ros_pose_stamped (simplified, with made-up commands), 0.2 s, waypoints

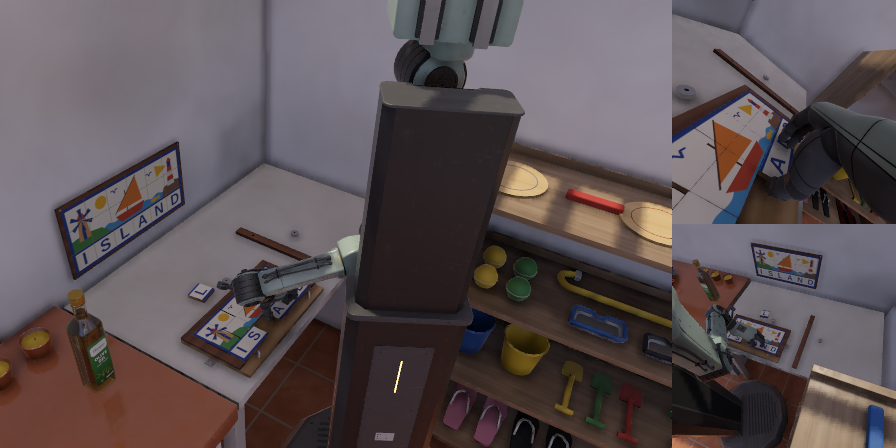R 155 289 41, 17 -10 -98, 87 -46 19, 63, tips 20 15 149, 31 97 150, 8 97 150, -14 49 74. Base. Camera -954 224 1145, 81 -6 -59, -1 -100 8
pose: {position: {x: 0.1546, y: 0.2887, z: 0.0405}, orientation: {x: 0.853, y: 0.512, z: 0.047, w: 0.086}}
gripper: {position: 0.0631}
thumb: {thumb_x: 0.0195, thumb_y: 0.0145, thumb_z: 0.1488}
index: {index_x: 0.0313, index_y: 0.0967, index_z: 0.1499}
middle: {middle_x: 0.0082, middle_y: 0.0966, middle_z: 0.1501}
ring: {ring_x: -0.0139, ring_y: 0.0489, ring_z: 0.0743}
base: {forward: 0.0000, left: 0.0000, turn_left: 0.000}

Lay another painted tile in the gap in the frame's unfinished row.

pose: {position: {x: 0.1510, y: 0.2910, z: 0.0409}, orientation: {x: 0.853, y: 0.512, z: 0.047, w: 0.086}}
gripper: {position: 0.0628}
thumb: {thumb_x: 0.0196, thumb_y: 0.0153, thumb_z: 0.1487}
index: {index_x: 0.0313, index_y: 0.0978, index_z: 0.1499}
middle: {middle_x: 0.0082, middle_y: 0.0977, middle_z: 0.1501}
ring: {ring_x: -0.0139, ring_y: 0.0489, ring_z: 0.0744}
base: {forward: 0.0001, left: 0.0000, turn_left: 0.000}
